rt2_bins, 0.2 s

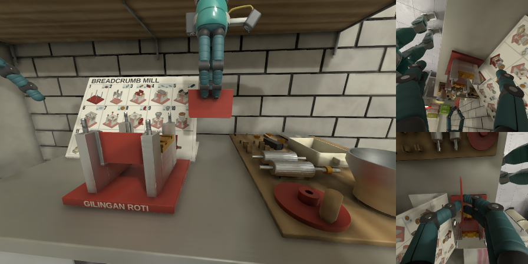R 452 -152 202, 0 -1 -100, -91 42 -1, 0, tips 0 -8 145, 12 8 146, -12 7 146. L 516 204 196, -5 -42 -91, 99 -13 0, 126, tips 0 75 146, 12 -74 147, -12 -74 147. Base. Head -20 14. Camera 196 -32 186, 91 -33 -24, -34 -94 0

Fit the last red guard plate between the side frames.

0 137 164 133 128 128 128 255 128 128 128 128 128 128 128 128 128 128 128 128 128 128 128 1 128 128 128 128 128 128 128 128 128 128 128 128 128 128
